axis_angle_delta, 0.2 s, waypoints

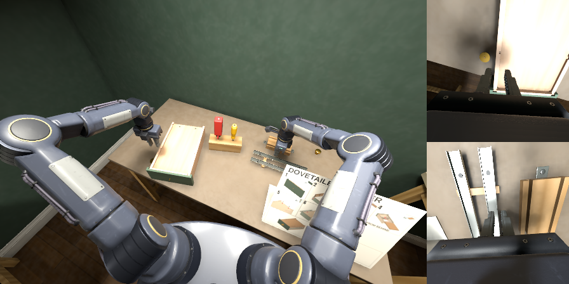R 607 -246 860, 0 0 -100, 97 -25 0, 13. L 477 385 966, 0 0 -100, -1 -100 0, 26. Base. Camera 49 14 1582, 62 11 -78, 17 -99 0

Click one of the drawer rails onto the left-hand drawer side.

right position: -0.1 0.0 -1.3
left position: 0.0 0.0 0.0; rotation: -0.44 0.39 0.81 0.1
base: 0.0 0.0 0.0
